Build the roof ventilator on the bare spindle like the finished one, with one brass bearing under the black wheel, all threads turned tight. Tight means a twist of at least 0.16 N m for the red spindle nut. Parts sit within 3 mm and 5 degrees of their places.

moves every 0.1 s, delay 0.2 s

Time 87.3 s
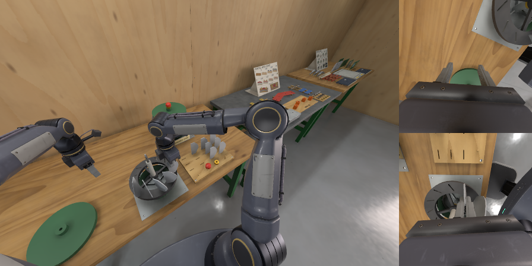C542 R465625338500600501564501423012e539548318 L383624331501600500577499436060e400545257

hold
R510499508
R521498518
R529500532500501500500
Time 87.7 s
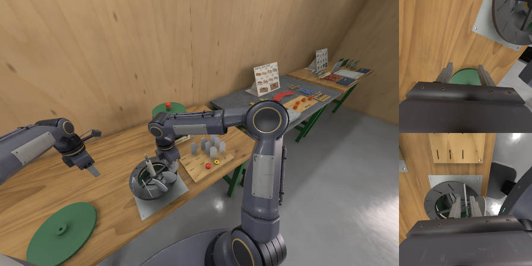C542 R465625338500600501564501423020e539548318 L383624331501600500577499436060e400545257

R527503542500502500500
R511511550500503500500e498518522
R496520553500504500500
R495527553500504500500
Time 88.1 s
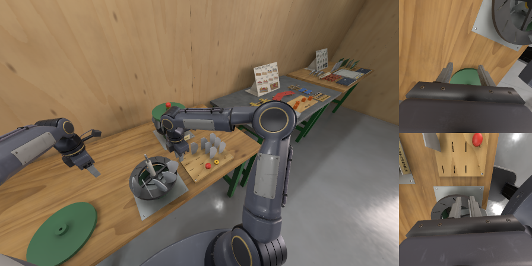C542 R475626353500600501562501422020e544551321 L383624331501600500577499436060e400545257

R505528549500504500500
R522529544501504500500
R533527538e511520515 L501499499
R533521528
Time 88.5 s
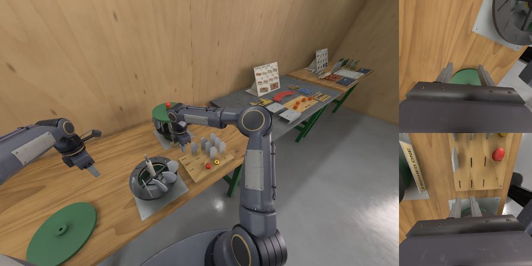C542 R476637374500600499558499418020e539562332 L383624331501600500577499436060e400545256

R525514518500500500480
R513506509
R505502502
hold
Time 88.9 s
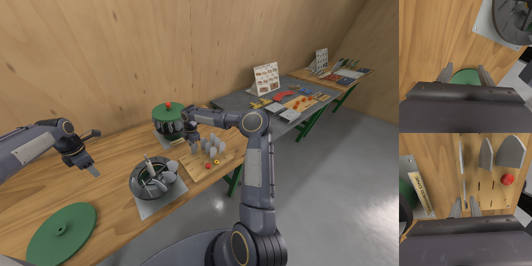C542 R487645385500600500557500418020e544566334 L383624331501600500577499436060e400545256

hold
hold
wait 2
R500484499
R497469495500498500500
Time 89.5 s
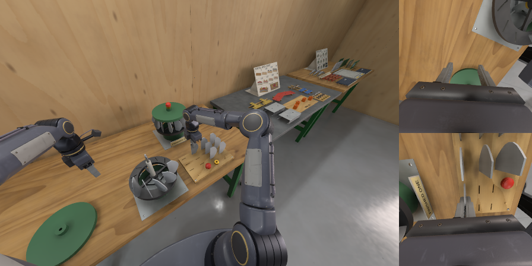C542 R488645385500600500557500418002e544566334 L383624331501600500577499436060e400545257

R485461481500489500500
R472462466500479500500
R464465456500473500500e491486490
R461469452500471500500e488489492
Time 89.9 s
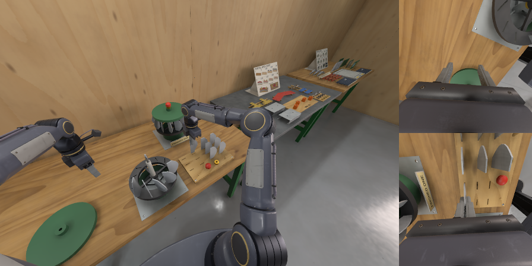C542 R484633380500600500565500424002e542560330 L383624331501600500577499436060e400545256

R461472451500471500500e485491493
R464476451500475500500e483493493
R472487456499484500500
R483498465499494500500
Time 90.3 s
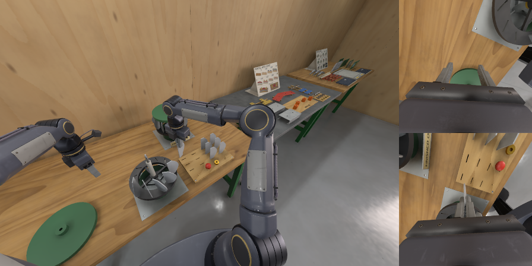C542 R468621361500600501590500456002e537555326 L383624331501600500577499436060e400545257

R493502479
R499500492500500501500
hold
hold
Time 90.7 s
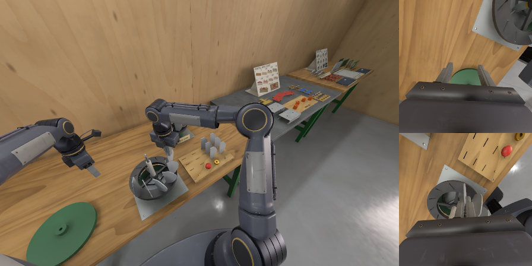C542 R461619349501600500594499465002e535554325 L383624331501600500577499436060e400545257

R501504500501499501500
R502508500502498502500
R501507500
R499503500
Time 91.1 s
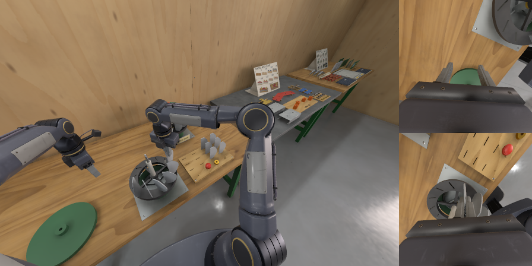C542 R461620349499600501594501466002e536554325 L383624331501600500577499436060e400545257

R498502499
R498502499
R500502499
R501504499
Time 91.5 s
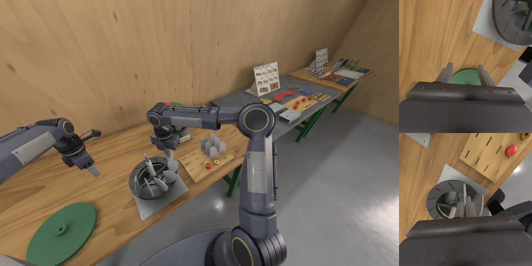C542 R460622350498600502594502467002e535554325 L383624331501600500577499436060e400545257

R502506499
R502506499
R502504499
hold
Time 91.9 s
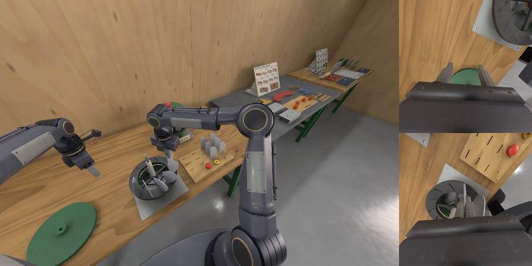C542 R460624350498600502594502467002e536554325 L383624331501600500577499436060e400545257

hold
hold
hold
R503499496500505500500
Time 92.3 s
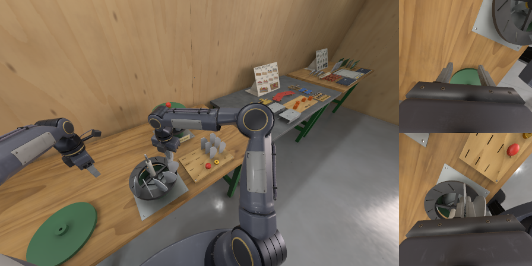C542 R461625350498600502594502467002e536554325 L383624331501600500577499436060e400545257

R505499492500510500500
R508499487501517500500
R509500483501522500500e505491490
R508500480500526500500e505490490
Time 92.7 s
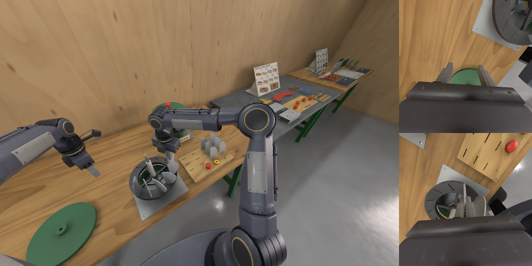C542 R462625348498600502591502458002e537552323 L383624331501600500577499436060e400545257

R506500480499525500500e503491490
R505499483499520499500
R503499488500514500518
R501499494500507500500
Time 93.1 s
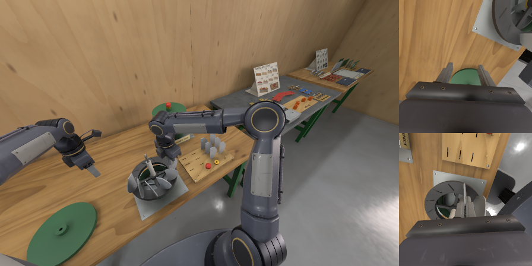C542 R464625340499600502571502429002e539548318 L383624331501600500577499436060e400545257

R501500497500502500500
hold
hold
hold
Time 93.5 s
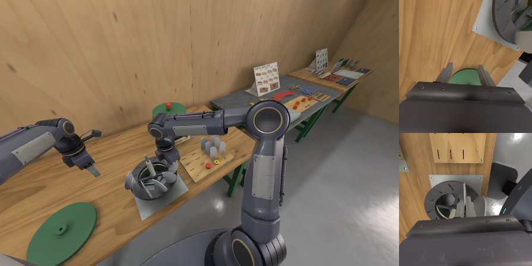C542 R465625338500600503564502423006e539548317 L383624331501600500577499436060e400545257

hold
hold
R512498508
R524498519
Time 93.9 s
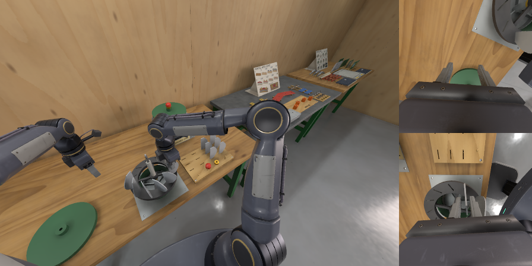C542 R465625338500600503564502423020e539548317 L383624331501600500577499436060e400545257

R537500529500501500500
R545504535500502500500e526502498
R548514538499504500500e526506502
R549523538499505500500e522509505
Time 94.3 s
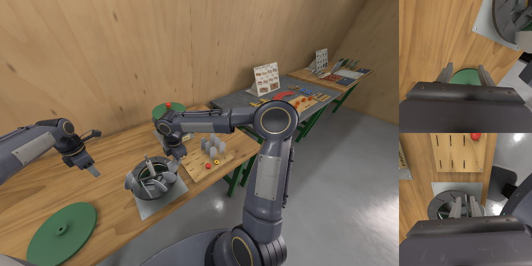C542 R476625347500600502564502423020e547547316 L383624331501600500577499436060e400545257

R547527536499505500500
R547527535499504500500
R549527535499503499500
R547524533
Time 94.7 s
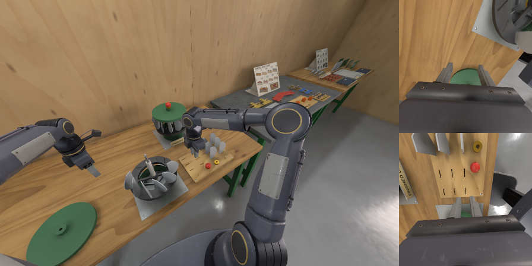C542 R495634362500600501558501419020e556551318 L383624331501600500577499436060e400545257

R539519527e514512508
R529513519501501500480e512510506
R516507509
R506502502
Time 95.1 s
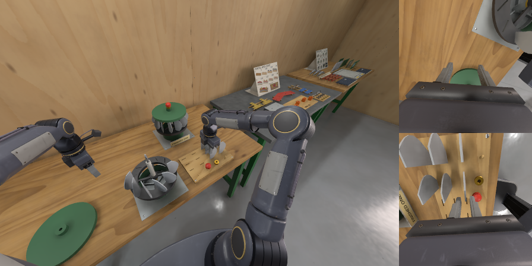C542 R513644375500600500557500418020e561556321 L383624331501600500577499436060e400545257

hold
hold
hold
hold
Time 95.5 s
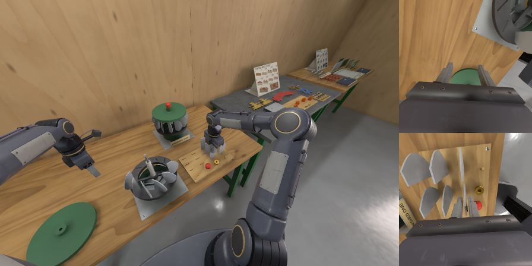C542 R516645377500600500556500417003e562556321 L383624331501600500577499436060e400545257

hold
R500486499
R497474498500499500500
R483467493500494500500
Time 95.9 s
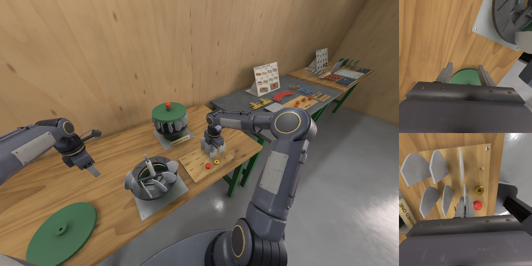C542 R516644377500600500556500417002e562555320 L383624331501600500577499436060e400545257

R467470487500488500500
R454473482500484500500
R448478480500483500500e481501509
R446481478500482500500
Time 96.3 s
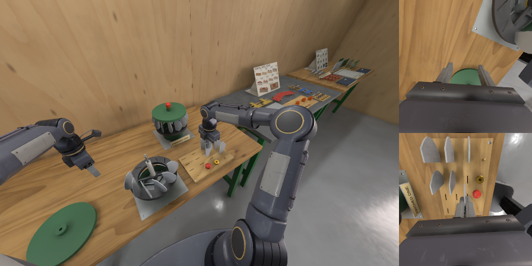C542 R504631373500600500568500426002e557552319 L383624331501600500577499436060e400545257

R445481478500481500500
R446482479500481500500
R446482478500482500500
R450484475500483500500e469506509
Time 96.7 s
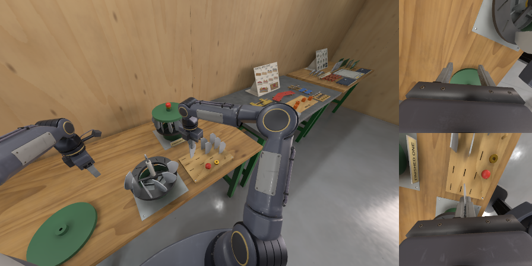C542 R481623364501600500585500447002e547553323 L383624331501600500577499436060e400545257

R456488472500486501500e472505507
R468494471500491501500
R483500474
R494502483
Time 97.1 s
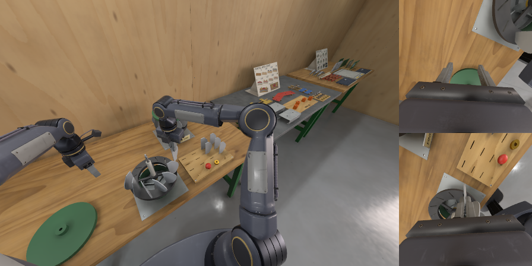C542 R463619354500600500594500465002e536554325 L383624331501600500577499436060e400545257

hold
hold
hold
hold
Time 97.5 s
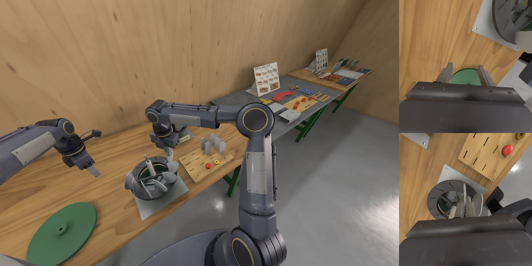C542 R461619350500600500594500465002e535553324 L383624331501600500577499436060e400545257

R502504498502499501500
R502508498503498502500
R501506498
R499502499
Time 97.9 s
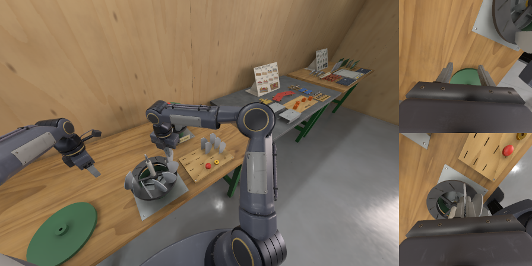C542 R461621349499600502594502466002e536553324 L383624331501600500577499436060e400545257

R498501500
R498501500
R500502499501500500500
R501504499
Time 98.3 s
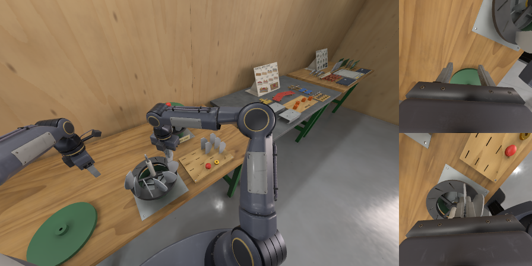C542 R460622349499600503594502467002e535553324 L383624331501600500577499436060e400545257

R502506499
R502506499
R502504499
hold
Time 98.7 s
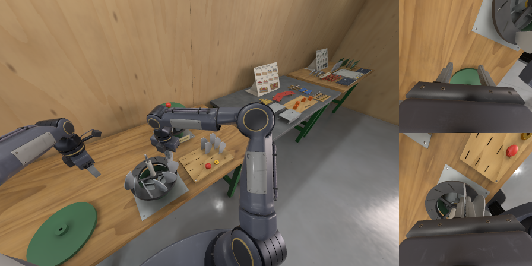C542 R461624349498600504594503467002e536553324 L383624331501600500577499436060e400545257

hold
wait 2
R503499496500505500500
R505499492500511500500
R507499487500517500500
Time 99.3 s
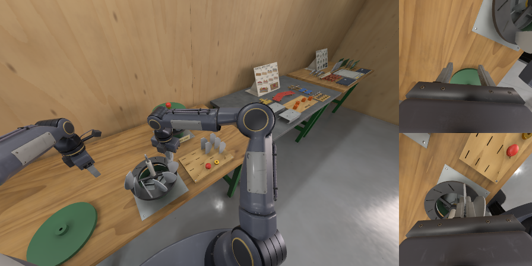C542 R461625349499600504594503466002e536553324 L383624331501600500577499436060e400545257

R508499483500522500500e505492491
R508500480500525500500e505491490
R506500480500525500500e503491489
R504499483500520500500
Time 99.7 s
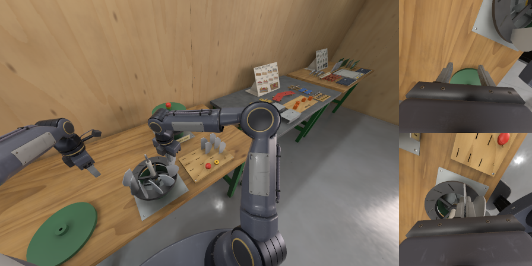C542 R463625344500600504582503442002e538549320 L383624331501600500577499436060e400545257

R502499488500514500518
R501499493500507500500
hold
hold
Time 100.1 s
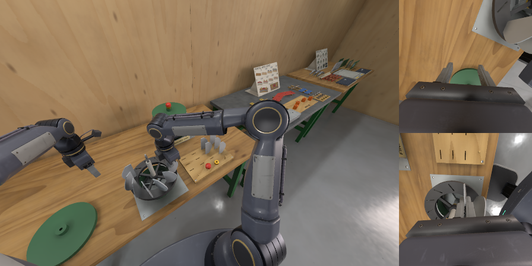C542 R464625338501600504564503423002e538547317 L383624331501600500577499436060e400545257

hold
hold
hold
hold
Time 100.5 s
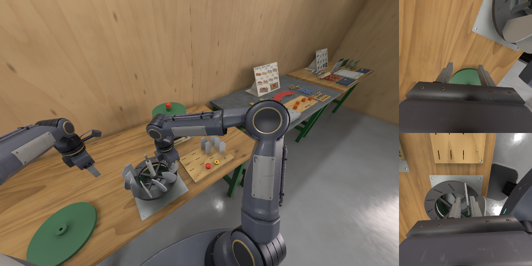C542 R464625338501600504564503423020e538547317 L383624331501600500577499436060e400545257

R513499509
R525498520
R537500534500501500500
R542505542499502500500e524505503
R540514548498503500500e519512511
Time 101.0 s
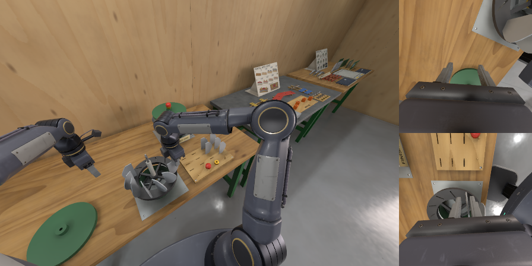C542 R473625346501600504564503423020e543547316 L383624331501600500577499436060e400545257

R537522552498505500500e512517518
R533527551499505500500e508519521
R534527550499504500500
R540527546499503500500
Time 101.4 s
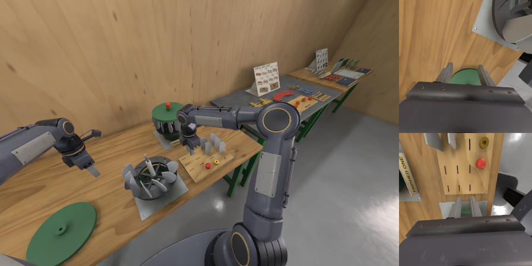C542 R488633366500600501559501419020e550552322 L383624331501600500577499436060e400545257

R544525541
R540520531
R529513520501500500480
R516507510
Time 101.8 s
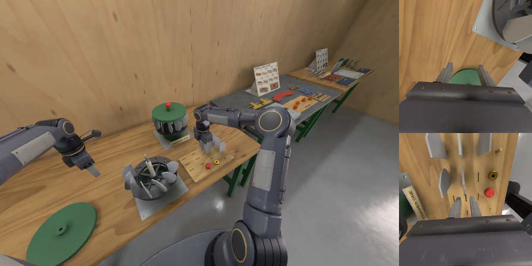C542 R505643383500600499557499418020e554560327 L383624331501600500577499436060e400545256

R506502503
hold
hold
hold
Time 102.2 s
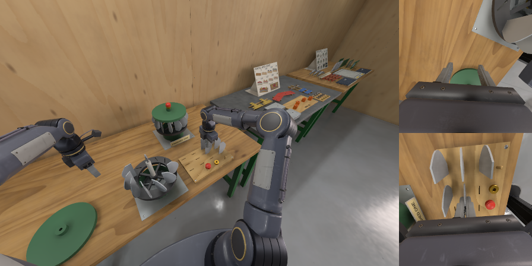C542 R509645386500600500557500418002e555561328 L383624331501600500577499436060e400545257

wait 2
R500487499e502500499
R497475497
R485467489500495500500
R471468480500489500500
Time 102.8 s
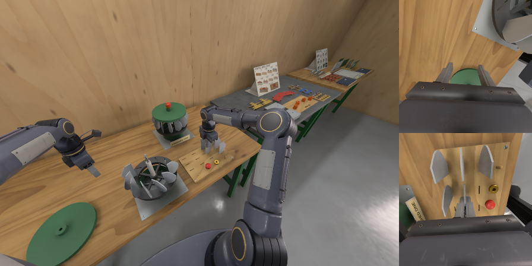C542 R509642386501600500557500418002e556560327 L383624331501600500577499436060e400545257

R460473473500484500500
R455478470500482500500
R452480468500481500500e482497502
R453481469499481500500
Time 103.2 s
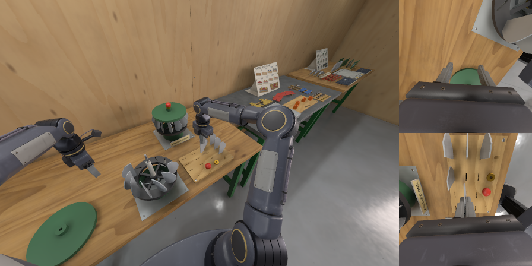C542 R496630378500600500570500428002e550555324 L383624331501600500577499436060e400545257

R453482469499481500500
R452482468500481501500
R455484465500483501500
R461488465500486500500
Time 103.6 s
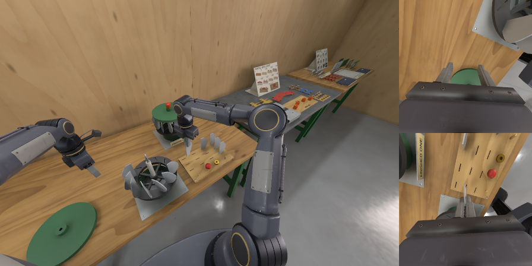C542 R476623365501600500587499450002e541554325 L383624331501600500577499436060e400545257

R473494467500492500500e484500499
R485500473e493500499
R495502483
hold
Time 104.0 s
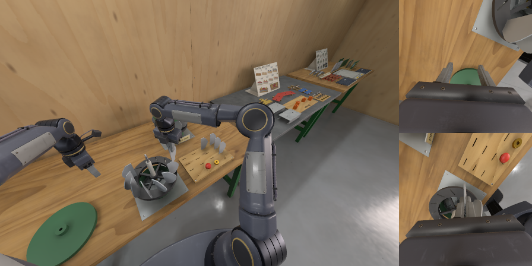C542 R462619352501600500594500465002e535553324 L383624331501600500577499436060e400545257

hold
hold
hold
R501504498502499500500
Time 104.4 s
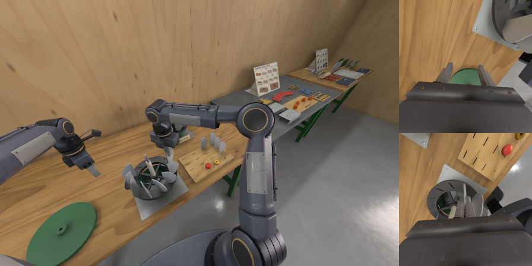C542 R461619350500600500594500465002e535553324 L383624331501600500577499436060e400545257

R501507498503499501500
R500506498503499501500
R499502499
R498501499
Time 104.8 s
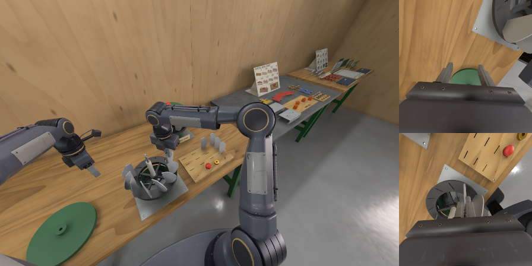C542 R461621349499600503594502466002e535553323 L383624331501600500577499436060e400545257

R498501500
R499503500
R501504499
R502506498
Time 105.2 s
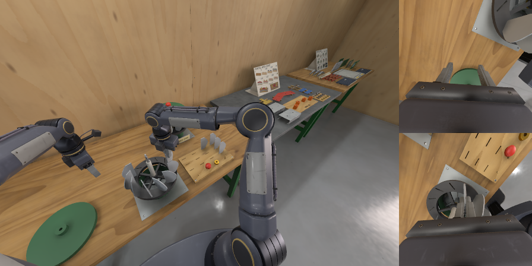C542 R460622349500600504594501466002e534553324 L383624331501600500577499436060e400545257

R502507499
R502504499
hold
R501499499
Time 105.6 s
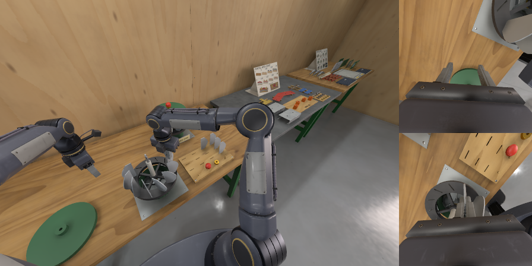C542 R460625349499600503594502466002e535553324 L383624331501600500577499436060e400545257

hold
hold
R503499496500505500500
R505499492500510500500
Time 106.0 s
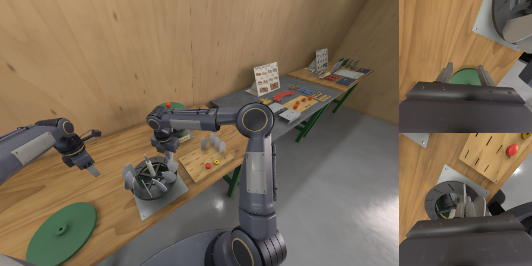C542 R460625349499600503594502466002e535553324 L383624331501600500577499436060e400545257

R507499487500517500500
R508499483500522500500
R508500480500525500500
R506499480500524500500e503492491
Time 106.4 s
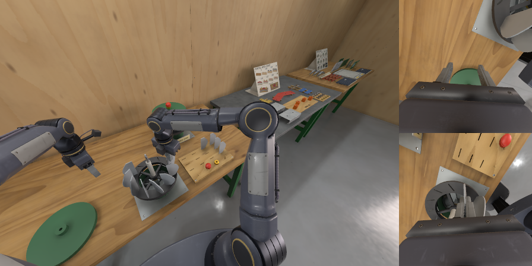C542 R463625345500600503584502446002e536550320 L383624331501600500577499436060e400545257

R504499484499519500500
R503499488500514500518
R502500494500508500500
hold
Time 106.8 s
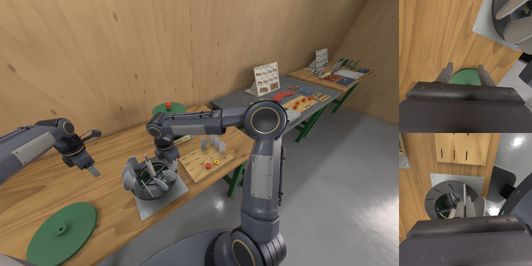C542 R464625338501600503566502425002e537547317 L383624331501600500577499436060e400545257

hold
hold
hold
hold
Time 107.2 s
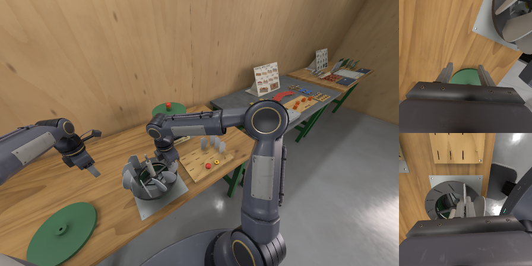C542 R464625338501600503564501423002e537547317 L383624331501600500577499436060e400545257

hold
hold
hold
hold
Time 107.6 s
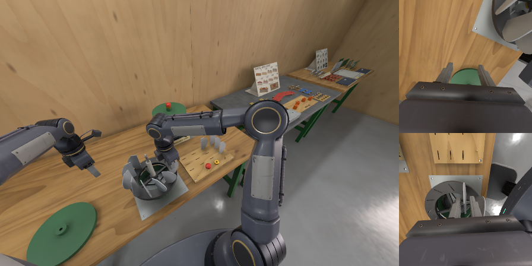C542 R464625338501600503564501423020e537547317 L383624331501600500577499436060e400545257

hold
hold
R510497507
R520496517
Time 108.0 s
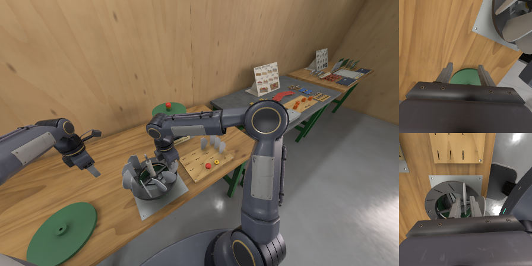C542 R464625338501600503564501423020e537547317 L383624331501600500577499436060e400545257

R529499530500501500500
R532504540
R530511548499502500500
R525517551499503501500e507518520
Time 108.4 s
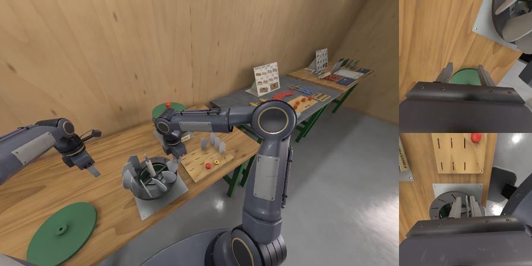C542 R475625349501600503563501423020e543547316 L383624331501600500577499436060e400545257

R523520554499504501500e504522524
R522520554499504500500e501523525
R522519551500503500500e499523524
R524520550500503500500
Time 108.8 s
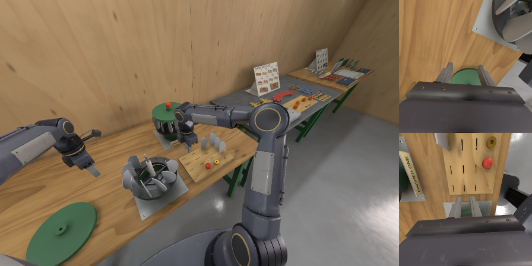C542 R484632371501600500559500420020e545555325 L383624331501600500577499436060e400545257

R530522546
R534522539500501500500
R531518528
R525513518501501500480
